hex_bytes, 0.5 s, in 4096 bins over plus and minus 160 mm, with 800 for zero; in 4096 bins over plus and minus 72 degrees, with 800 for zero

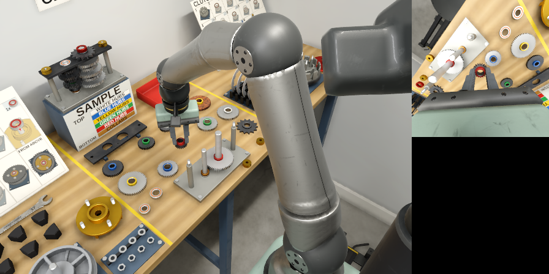R -96 677 690, 0 100 1, -99 0 -15, 23. Base. Camera 816, -2 70 72, 100 3 0

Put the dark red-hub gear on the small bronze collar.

99B53174A7FE806880E18800800800
